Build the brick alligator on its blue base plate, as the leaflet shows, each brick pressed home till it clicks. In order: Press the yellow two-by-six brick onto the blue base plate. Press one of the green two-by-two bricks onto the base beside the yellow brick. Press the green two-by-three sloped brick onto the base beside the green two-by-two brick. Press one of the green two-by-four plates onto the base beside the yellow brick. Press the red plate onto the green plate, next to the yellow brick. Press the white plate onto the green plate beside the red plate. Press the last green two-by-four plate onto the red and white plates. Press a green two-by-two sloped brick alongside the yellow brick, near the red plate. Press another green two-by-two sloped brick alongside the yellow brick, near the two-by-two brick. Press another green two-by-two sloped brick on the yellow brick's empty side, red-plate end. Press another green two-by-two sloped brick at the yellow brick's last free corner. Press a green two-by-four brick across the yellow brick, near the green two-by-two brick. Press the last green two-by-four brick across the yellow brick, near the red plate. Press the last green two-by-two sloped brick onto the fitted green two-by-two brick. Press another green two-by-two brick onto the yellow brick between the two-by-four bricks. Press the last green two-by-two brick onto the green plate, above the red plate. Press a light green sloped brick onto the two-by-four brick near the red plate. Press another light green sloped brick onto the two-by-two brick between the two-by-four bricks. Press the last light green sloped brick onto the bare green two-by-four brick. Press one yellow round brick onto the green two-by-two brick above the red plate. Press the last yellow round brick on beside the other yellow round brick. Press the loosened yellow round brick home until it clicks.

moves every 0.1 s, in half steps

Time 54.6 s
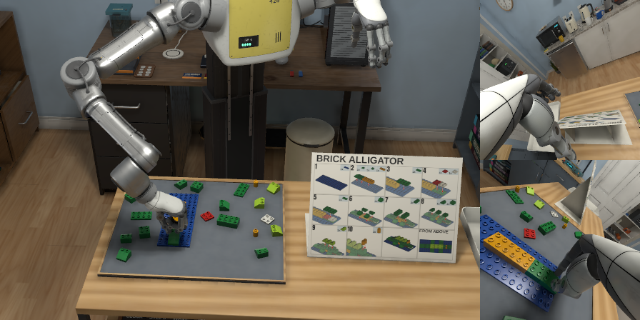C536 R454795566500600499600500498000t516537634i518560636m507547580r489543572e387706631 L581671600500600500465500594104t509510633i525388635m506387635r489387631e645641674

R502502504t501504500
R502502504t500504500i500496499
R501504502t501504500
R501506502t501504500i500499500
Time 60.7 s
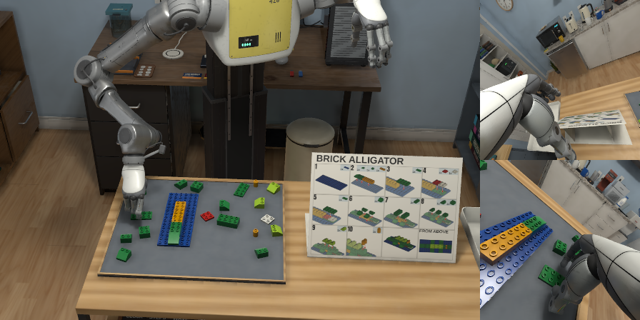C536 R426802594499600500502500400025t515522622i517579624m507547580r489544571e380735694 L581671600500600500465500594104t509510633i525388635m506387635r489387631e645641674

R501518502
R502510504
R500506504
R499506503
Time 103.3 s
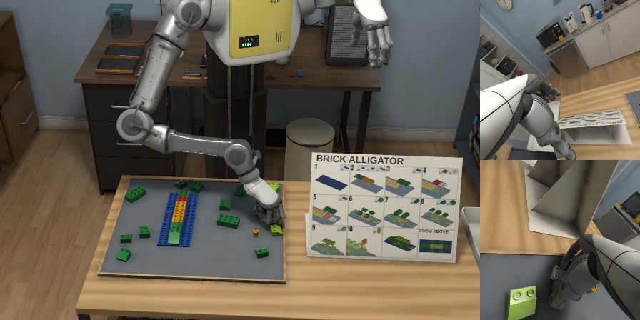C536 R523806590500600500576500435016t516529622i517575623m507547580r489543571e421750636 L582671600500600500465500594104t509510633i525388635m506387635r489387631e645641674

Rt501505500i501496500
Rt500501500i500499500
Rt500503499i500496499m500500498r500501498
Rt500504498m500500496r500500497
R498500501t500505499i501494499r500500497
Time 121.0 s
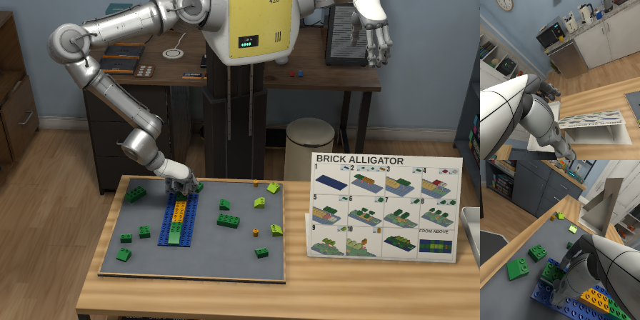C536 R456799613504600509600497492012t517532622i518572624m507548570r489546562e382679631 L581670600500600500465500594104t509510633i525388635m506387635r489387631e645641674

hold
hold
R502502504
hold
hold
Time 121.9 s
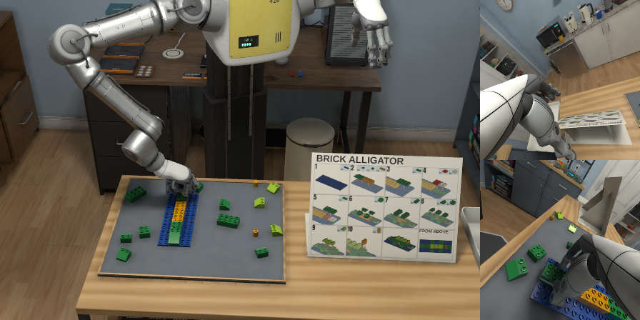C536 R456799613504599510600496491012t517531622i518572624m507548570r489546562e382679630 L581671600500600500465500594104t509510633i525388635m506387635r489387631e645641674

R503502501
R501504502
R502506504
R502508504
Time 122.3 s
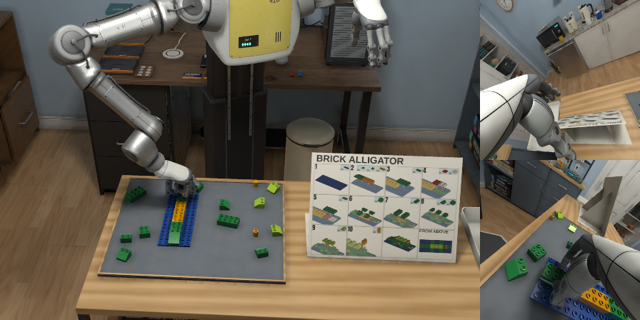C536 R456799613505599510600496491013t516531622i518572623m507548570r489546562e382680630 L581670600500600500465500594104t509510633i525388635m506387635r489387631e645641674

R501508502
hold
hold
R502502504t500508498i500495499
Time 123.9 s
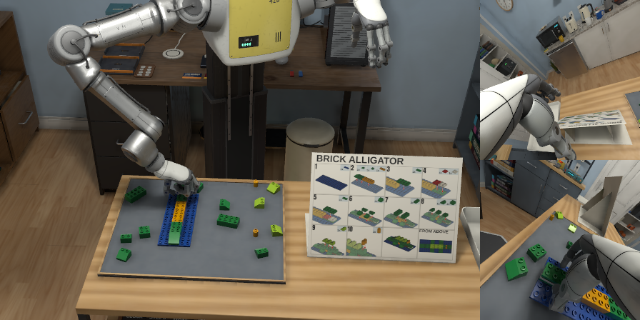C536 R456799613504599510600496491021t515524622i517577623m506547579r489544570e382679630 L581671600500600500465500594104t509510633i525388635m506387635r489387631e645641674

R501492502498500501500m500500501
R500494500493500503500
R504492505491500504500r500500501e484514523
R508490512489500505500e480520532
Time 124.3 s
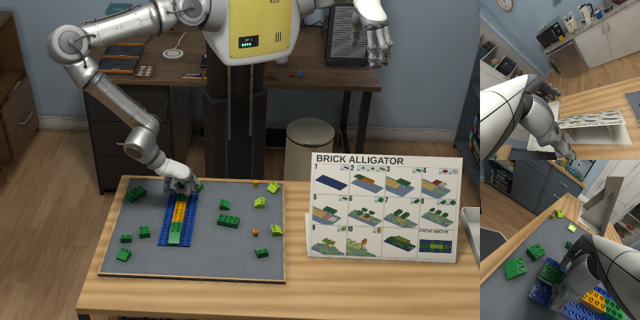C536 R457798613502600505600499491022t515524622i517577623m506547580r489543571e380680633 L581671600500600500465500594104t509510633i525388635m506387635r489387631e645641674

R507490510488500503500
R503490505490502502500t500504500i500496500
R501490502t501505500i501495500
R501492502t501505500i501495500
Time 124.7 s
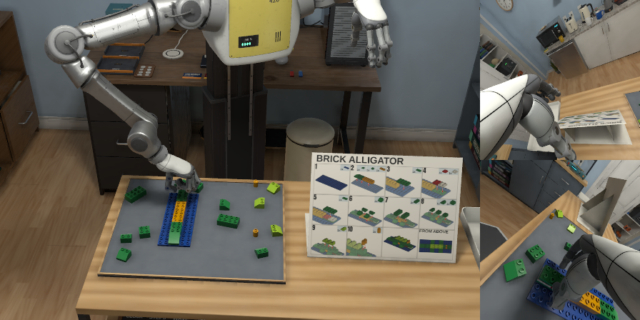C536 R457796613500600500600500491016t516528622i518573624m506547580r489543572e376683640 L581670600500600500465500594104t509510633i525388635m506387635r489387631e645641674

R501496502t501505500i501495500
Rt501505500i500495500
R502500504t501505500i500495500
R502500504t501505500i500495500
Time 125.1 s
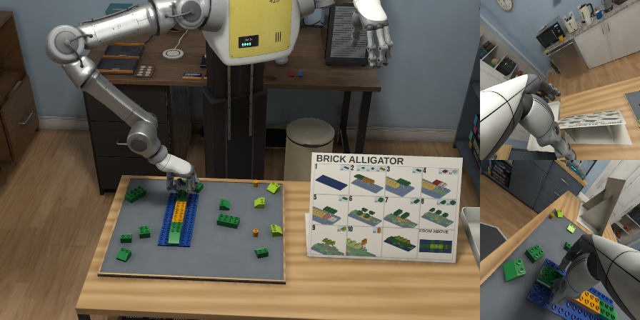C536 R457796613500600500600500491007t517534622i518568624m507547580r489543572e376683640 L581671600500600500465500594104t509510633i525388635m506387635r489387631e645641674

R502502504t501505500i501495500
Rt501505500i501495500
R501502502t501504500i501495500
Rt501504500i500495500
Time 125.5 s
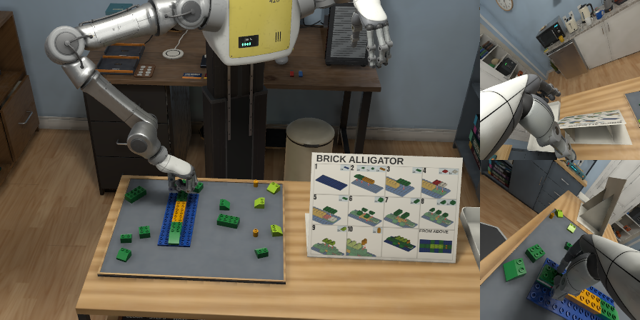C536 R457797613500600500600500491000t518540622i519562624m507547580r489543572e376684640 L581671600500600500465500594104t509510633i525388635m506387635r489387631e645641674

R502502504t501504500i500495500
Rt500504500i500495499
R502502504t501504500i501495499
R501502502t500502500i500497499
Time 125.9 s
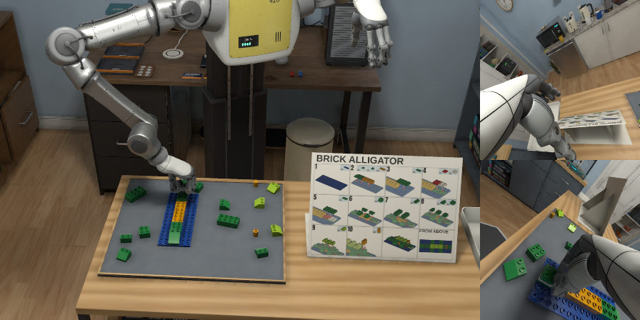C536 R457797613500600500600500491000t518544622i520557624m507547580r489543572e376685640 L581671600500600500465500594104t509510633i525388635m506387635r489387631e645641674

R501504502t501508497i502491496m500500498r500501498
R501512502t501509497m500500496r500500497
R500522504t501509497r500500497
R500530504t501515493i502486492m500500497r500500497
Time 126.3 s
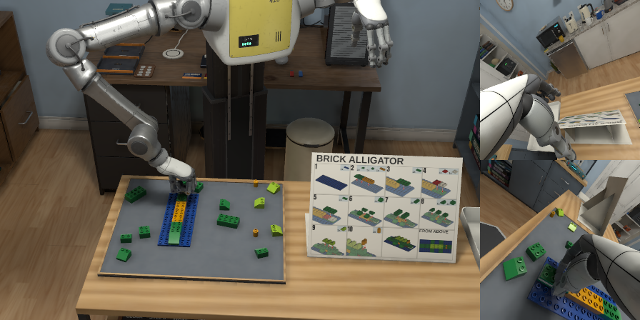C536 R457799613500600500600500491000t519544621i521555622m507547576r489543569e377686639 L582670601500600500465500594104t509510633i525388635m506387635r489387631e645641674

R500536504t502518492i503484490m500500497r500500497
R498536505t502519493m500500497r500500497
Rt502518495i503486493m500500497r500501497
R495524504t502518495m500500497r500501497
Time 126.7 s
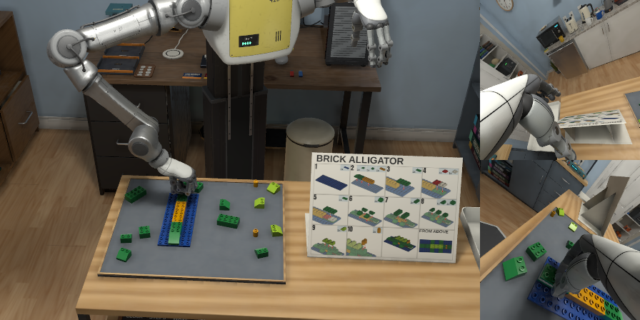C536 R457799613500600500600500491000t519543619i520553620m507547572r489544565e377687638 L582671601500600500465500594104t509510633i525388635m506387635r489387631e645641674

R495508504t502519495m500500497r500501497
R495494504t502519495m500500497r500501497
R497478504t502518493
R500470500t501514495i502488493
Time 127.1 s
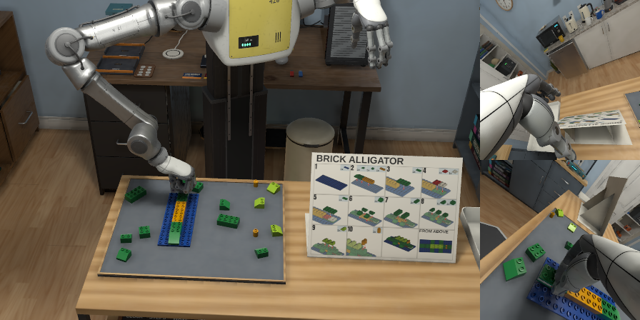C536 R457797613500600500600500491000t519545621i520555623m507547569r489545561e376684639 L581671600500600500465500594104t509510633i525388635m506387635r489387631e645641674

R500468496t500503498i501498497m500500505r500499504
R500474491t498492500i498509500m500498506r501497507
R501482488t498489501i498512501m500500510r501497508
R500492491i498510502r500500506
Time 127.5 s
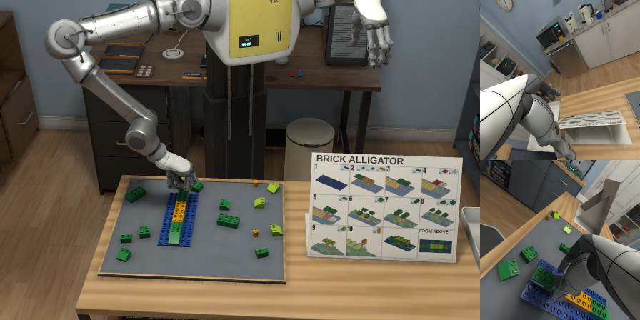C536 R457792610500600500600500491002t517537622i519565623m507546578r490542569e377679638 L582670600500600500465500594104t509510633i525388635m506387635r489387631e645641674

hold
R501498502i499502500
Rt500499500
hold
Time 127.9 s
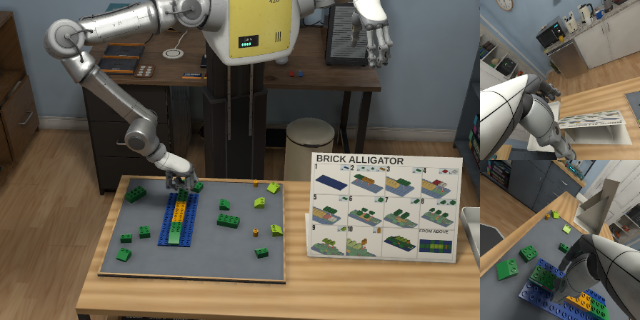C536 R456792610500600500600500491007t517534622i518568624m507547580r489544571e377678637 L581670600500600500465500594104t509510633i525388635m506387635r489387631e645641674

Rt500498501i500502502
Rt498491507i498513509
Rt495475512i497529512
Rt493465510i498536508
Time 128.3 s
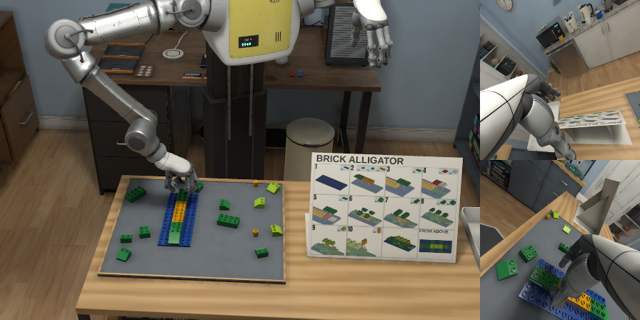C536 R456792610500600500600500491025t515524630i516583633m507547580r489544571e377678637 L581671600500600500465500594104t509510633i525388635m506387635r489387631e645641674

Rt494466503i500529501
hold
hold
hold
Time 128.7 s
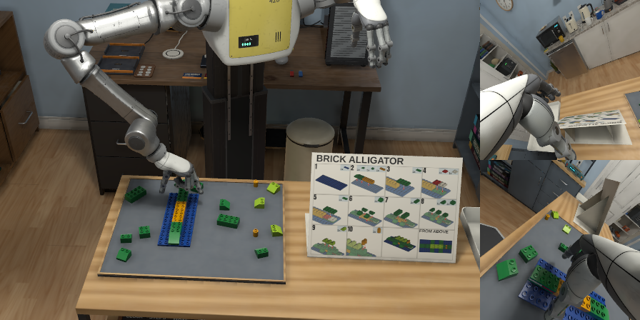C536 R456792610500600500600500491072t509491633i516611635m507547580r489544571e377678637 L581670600500600500465500594104t509510633i525388635m506387635r489387631e645641674

Rt500501500i500499500
R502496504500498500500t501506501i500496501
R502496508500494500500t501509501i500493501
R501496515500488500500t501510500i500494499
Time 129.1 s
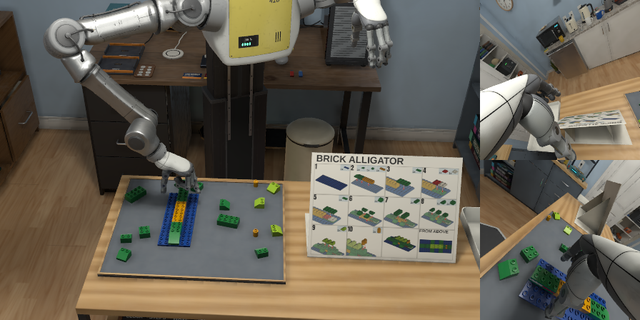C536 R456792611500600500600500494061t510498634i516602637m507547580r489544571e378677636 L581670600500600500465500594104t509510633i525388635m506387635r489387631e645641674

R499498522500480500500t502510500i500495499
R500498529498472501500t501510500i500496498
R500498533498468501500t502510500i500495499e537462452
R499498536501466502500t502510500i500493500e530474461
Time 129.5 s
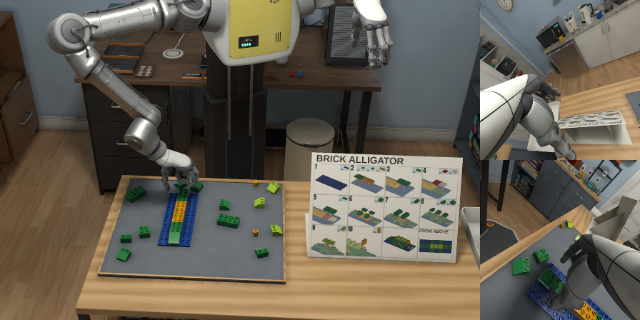C536 R455792616501600499599500515045t512510634i516596635m507547580r489544571e383670629 L581671600500600500465500594104t509510633i525388635m506387635r489387631e645641674

R499498536501464502500t502510500i500491500e519490475
R501496539503464501500t502510500i500489500e511504486
R500496538503466501500i500489500e506504490
R500498538501466502500t500501500i500495500
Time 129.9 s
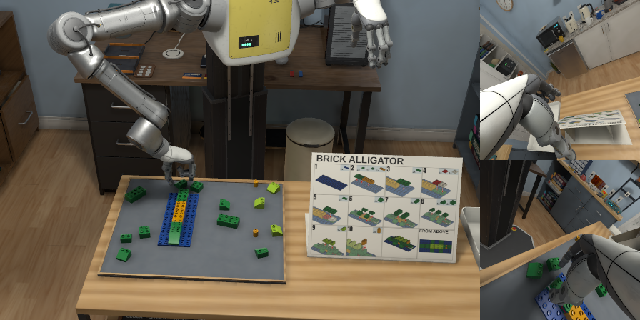C536 R455791623500600499592500540028t514521634i516583635m507547580r489544571e385669626 L581671600500600500465500594104t509510633i525388635m506387635r489387631e645641674

R499500536501464502500t500499500i500495500
R498500534501464502500t500501500
R500498533500466500500
R499500531500472500500t500502500i500496500
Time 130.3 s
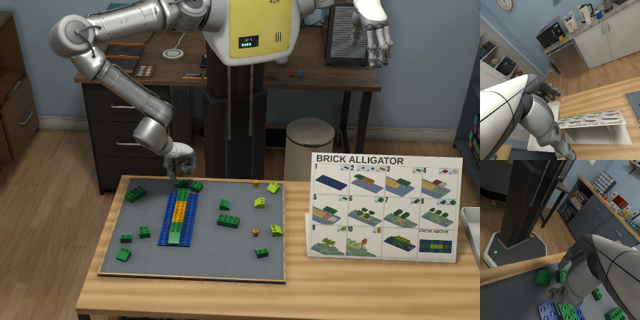C536 R455792630500600499578500562026t514521634i516580635m507547580r489544571e386670625 L581671600500600500465500594104t509510633i525388635m506387635r489387631e645641674

R499504527501476502500t500507499i501491499m500500498r500500498
R500512518501484502500t500501500i500499500m500500501r500500501
R500516509500492500500i500503500m500500501r500500501
R500510504
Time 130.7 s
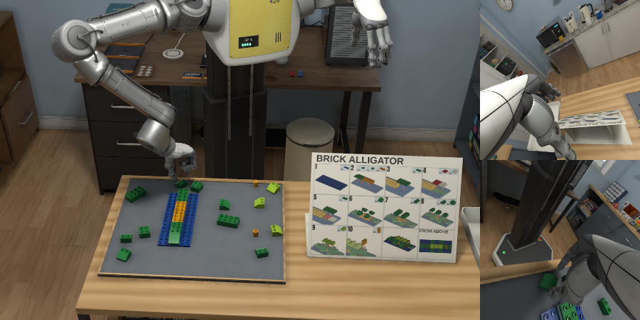C536 R454794633500600499572501569022t514523634i517577635m507547580r489544571e388673623 L581671600500600500465500594104t509510633i525388635m506387635r489387631e645641674

hold
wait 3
R501498502
R500498500
hold
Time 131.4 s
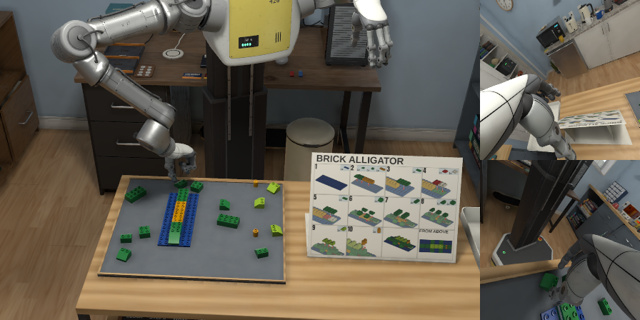C536 R454794633500600499572500570024t514523634i517579635m507547580r489544572e388673623 L581671600500600500465500594104t509510633i525388635m506387635r489387631e645641674

hold
hold
R501502502500498500500
R501508502503496501500
R501518502
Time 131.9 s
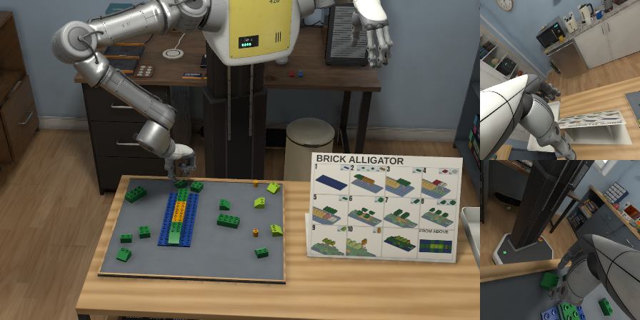C536 R454795633500600500571500571024t514523634i517579635m507547580r489544572e389674622 L581670600500600500465500594104t509510633i525388635m506387635r489387631e645641674

R501524502
R499520503
R499512503
R501506502
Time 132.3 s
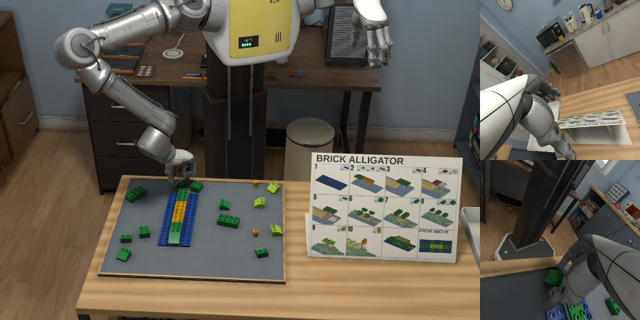C536 R454800633500600501571500571024t514523634i517579635m507547580r489544572e390677621 L581671600500600500465500594104t509510633i525388635m506387635r489387631e645641674

R502504504t500502500i499499500e507504492
R502502504t501505500i500496500e506500493
Ri500495500e505502496
Rt501504500i500495500
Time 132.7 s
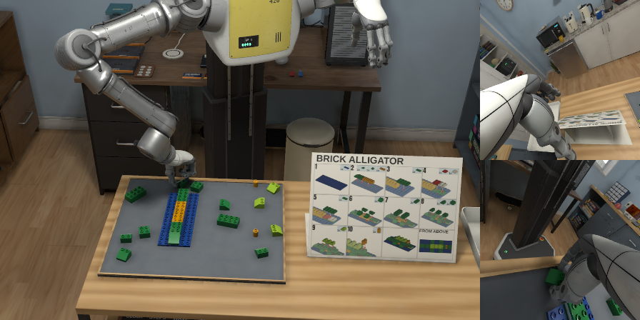C536 R454801633500600501571500571019t515526634i516576635m507547580r489544572e391678620 L581670600500600500465500594104t509510633i525388635m506387635r489387631e645641674

Rt501504500i500495500
Ri500495500
Rt499500500i500499500
Rt500510497i501489497m500500498r500500498
Rt502521494i503479493m500500496r500500497
Rt502528491i504473490r500500497
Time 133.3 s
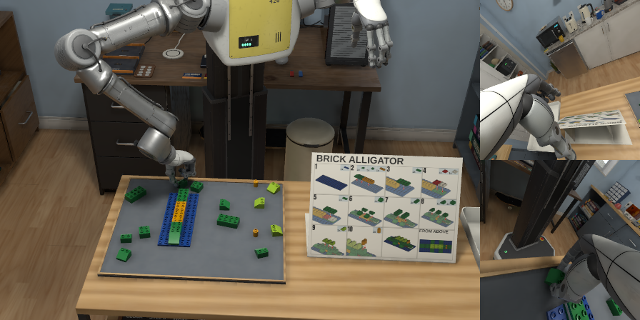C536 R454801633500600500571500571014t515530634i516572635m507547578r489544569e391678620 L581671600500600500465500594104t509510633i525388635m506387635r489387631e645641674

R501496502t502527491m500500497r500500497
R501484502t502527491i504473491m500500497r500500497
R501470502t503527491m500500497r500500497
R501456497500496500500t503527490i505473490m500500497r500500497
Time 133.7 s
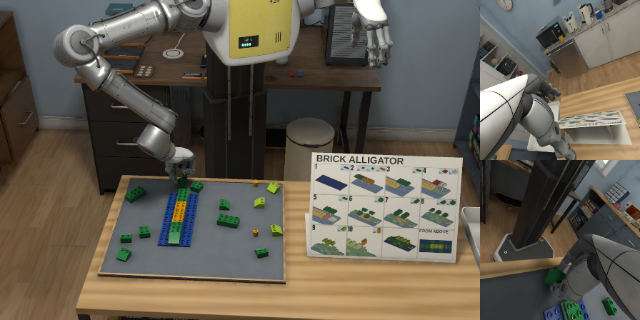C536 R454797632500600500570500571013t515530634i516571635m507547574r489544566e389675621 L581671600500600500465500594104t509510633i525388635m506387635r489387631e645641674

R499452487500488500500t503527490m500500497r500501497
R494468463500472500500t502527490m500500497r500501497
R489490439500458500500t502527491m500500497r500501497
R486498414500442500500t502527491m500500497e550514448
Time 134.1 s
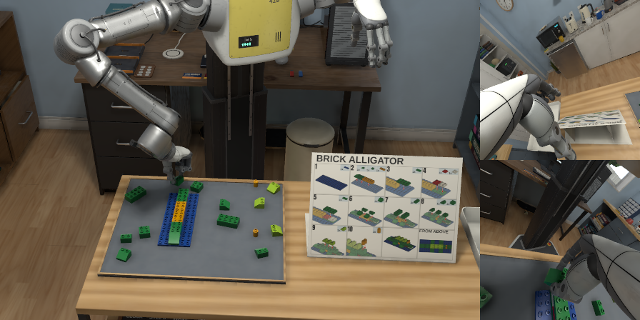C536 R451791622500600500551500586013t515530634i518571635m507547570r489545562e391672620 L581670600500600500465500594104t509510633i525388635m506387635r489387631e645641674

R484500401500434500500t502527491m500501498r500501498e562516440
R487498407501438502500t503527491m500501498
R488498424499448503500t503527491m500501499r500501499
R492500451499464503500t503527491
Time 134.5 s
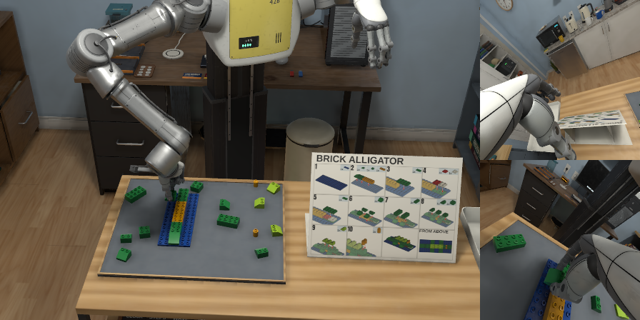C536 R449791603501600501511499599014t515530634i518571635m507548568r489546560e401675610 L582671600500600500465500594104t509510633i525388635m506387635r489387631e645641674

R496504478499482503500t503527491
Rt503527491
R500500500498498501500t503527491
Rt503527491
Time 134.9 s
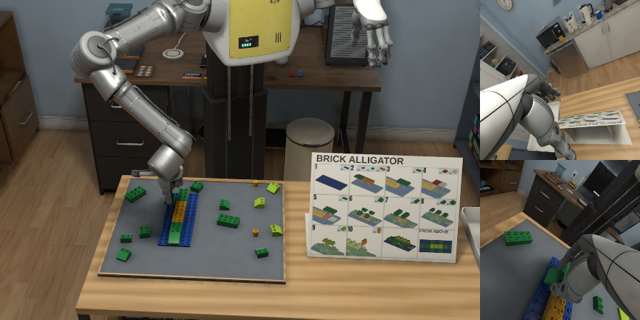C536 R448792602500600500506500600014t515530634i518571635m507548568r489546560e404676608 L581670600500600500465500594104t509510633i525388635m506387635r489387631e645641674

Rt503527491
Rt503527491
R501500502500504500500t503527491
R501504502499508498500t504527491
R501512502499508498500t504527491
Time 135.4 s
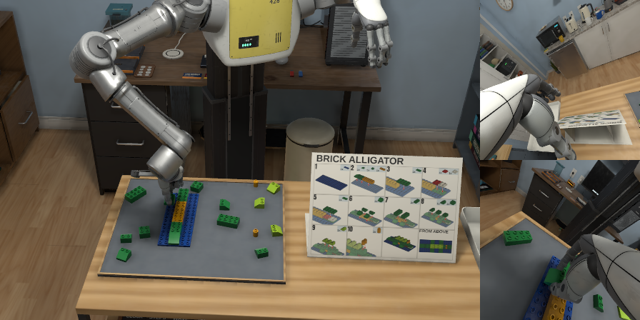C536 R448792601501600500509500600014t515530634i518571635m507548568r489546560e403676609 L581671600500600500465500594104t509510633i525388635m506387635r489387631e645641674

R501518502t504527491
R503518501t504527491
R504516503t504527491
R504512503t504527491
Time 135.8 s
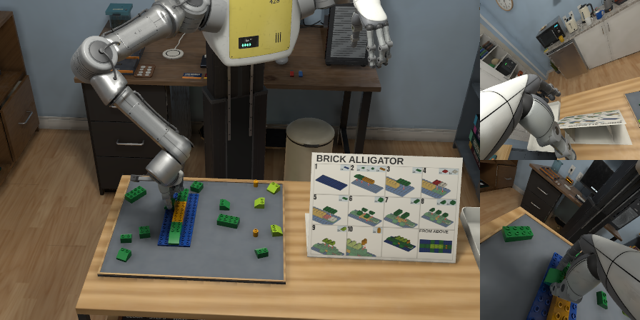C536 R448797601501600500511500599014t515530634i518571635m507548568r489546560e404680608 L581671600500600500465500594104t509510633i525388635m506387635r489387631e645641674

R504508503t504527491
R502506504500500500500t504527491
R501506502t504527491
R501504502
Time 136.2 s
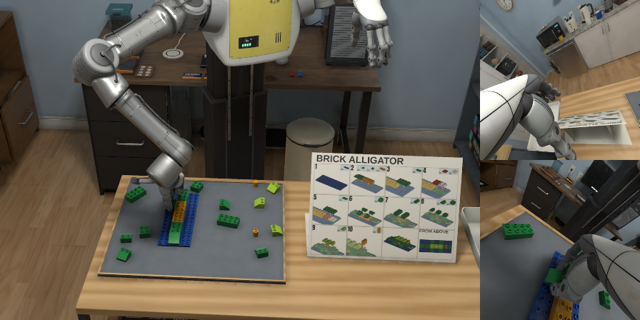C536 R449799601501600501511499599014t515530634i518571635m507548568r489546560e405681607 L581670600500600500465500594104t509510633i525388635m506387635r489387631e645641674

R501502502
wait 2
R501498502
hold
R501498502
hold
R501502502
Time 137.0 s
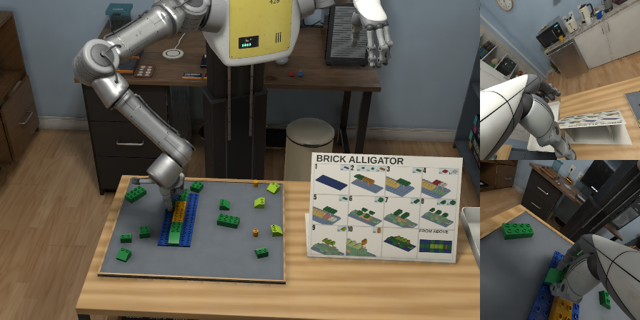C536 R449799601501600500511499599014t515530634i518571635m507548568r489546560e405681607 L581671600500600500465500594104t509510633i525388635m506387635r489387631e645641674

R501506502
R501510502
R501516502
R501520502
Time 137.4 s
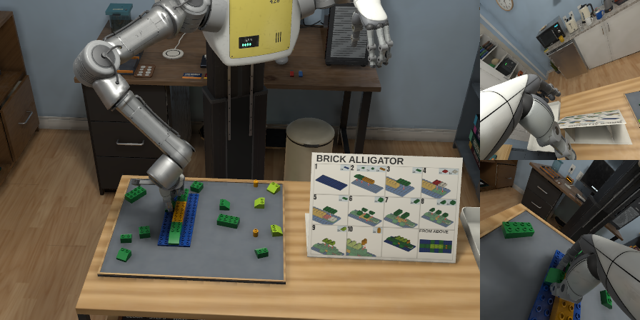C536 R449800601501600500511500599014t515530634i518571635m507548568r489546560e405682607 L582670601500600500465500594104t509510633i525388635m506387635r489387631e645641674

R502522504t503527491e515514491
R500522504t503527491
Rt503527491
Rt503528491
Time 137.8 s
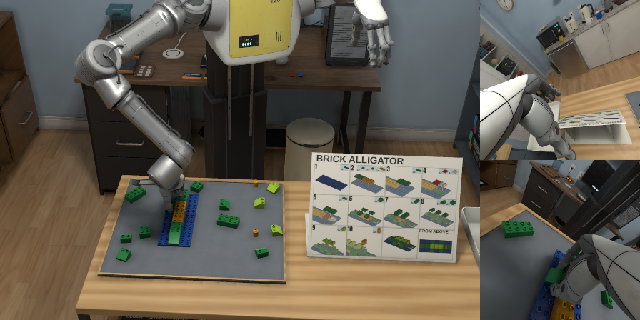C536 R449800602501600500511500599014t515529634i518570635m507548568r489546560e406682607 L582671601500600500465500594104t509510633i525388635m506387635r489387631e645641674

Rt503528491
R501518502t503528491
R501508502t503528491
R499498503t502521494i502480494
Rt500507498i500493498
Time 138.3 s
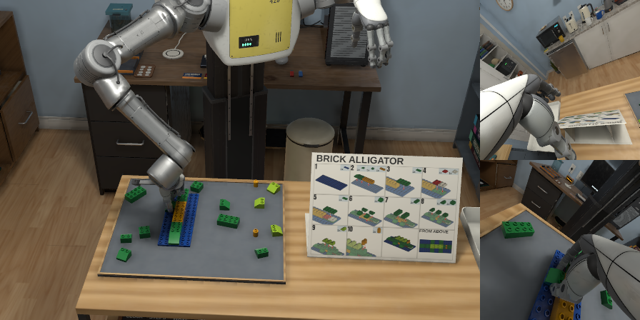C536 R449800602501600500511500599014t515529634i518571635m507548568r489546560e406682607 L582671600500600500465500594104t509510633i525388635m506387635r489387631e645641674

R501500502t500500499i500500499
Rt500499500i501500500
Rt500499500i501500500
hold
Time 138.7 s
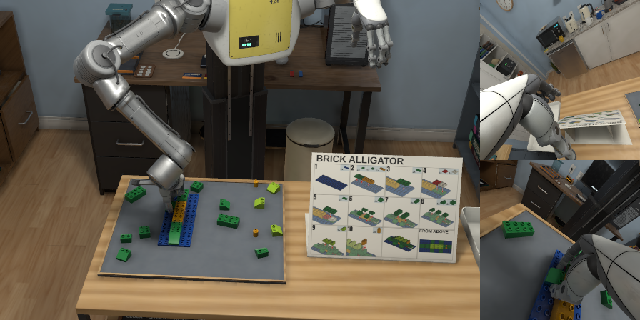C536 R449800601501600500511500599017t515527634i519573635m507548568r489546560e406682607 L581670600500600500465500594104t509510633i525388635m506387635r489387631e645641674

R501496502t500498500i500501500
R501484502
R501472502500502500500t500498500i500502500
R497466499500506500500t499496500i499504500m500499504r500499504
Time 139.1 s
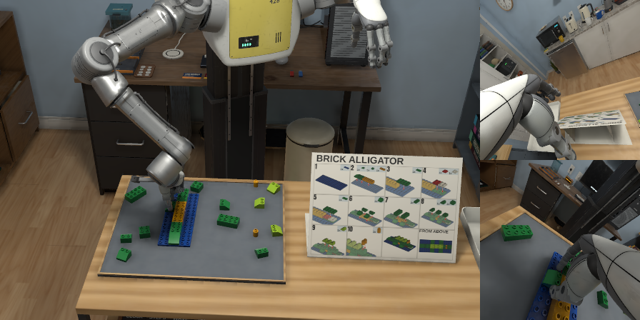C536 R449796601501600500512500599020t514525634i518575635m507548568r489546560e404680608 L581671600500600500465500594104t509510633i525388635m506387635r489387631e645641674

R491470495500512500500m500499506r500499506
R478482482500528500500i498503500m500500506r500499507
R465494463500548500500m500500507r500499506
R452500450500564500500m500500506r500499505e477496517
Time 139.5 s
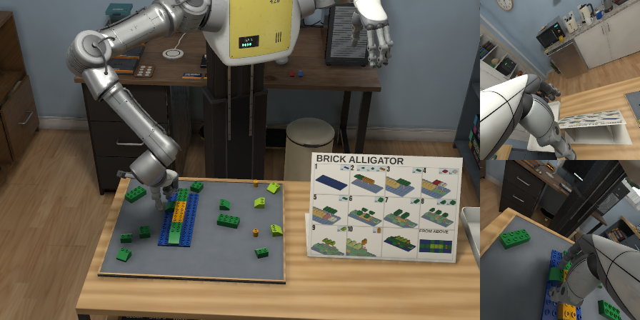C536 R443793595501600500538499593024t514522634i516578635m507547577r489544569e400677611 L581670600500600500465500594104t509510633i525388635m506387635r489387631e645641674

R443500440500574500500r500499503
R440498438500580500500m500500502r500499502
R441498440498580501500
R441496440499580503500
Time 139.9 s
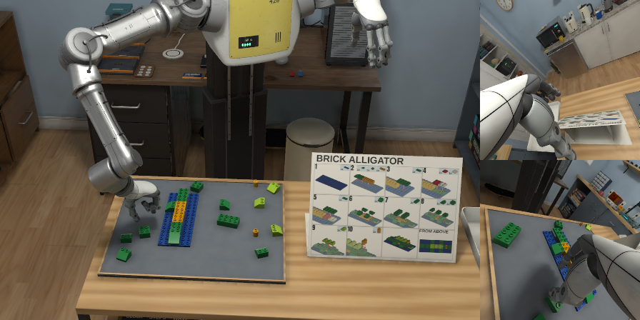C536 R430793581500600500583500555025t514522634i516579635m507547580r489543571e393677617 L581670600500600500465500594104t509510633i525388635m506387635r489387631e645641674

R443498440498578501500
R450498446498570501500e474520530
R459498455500558500500e474528530
R472502473498536501500e484524518
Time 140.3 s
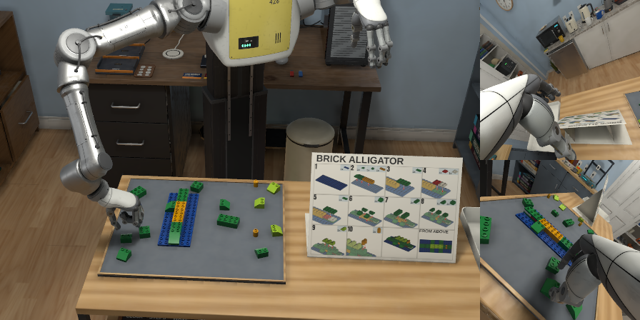C536 R419793570500600501600500510025t514522634i516579635m507547580r489543571e388680623 L581671600500600500465500594104t509510633i525388635m506387635r489387631e645641674

R488506488498518501500e494518510
R497504499
R502502504
hold
